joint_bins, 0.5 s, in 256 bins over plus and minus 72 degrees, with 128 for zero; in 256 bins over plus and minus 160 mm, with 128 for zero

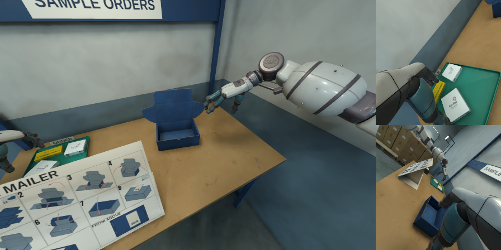R joints 107 49 -71 92 123 -69 -71, 742 -129 232, 15 26 -96, -25 94 21, 119, tips 21 -14 152, 30 124 155, 6 131 154. L joints 139 110 -112 109 74 -53 1, 516 716 119, 0 14 -99, -100 0 0, 102, tips 21 3 153, 30 -118 155, 6 -119 154. Torso joints 423. Base. Head 3 40. Camera 226 4 566, 76 4 -64, 5 -100 0

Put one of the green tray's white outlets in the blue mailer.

127 128 128 128 128 129 127 255 128 128 128 128 128 128 128 128 128 127 126 112 126 117 143 137 218 128 128 128 128 128 128 128 128 128 133 128 128 128 128 128
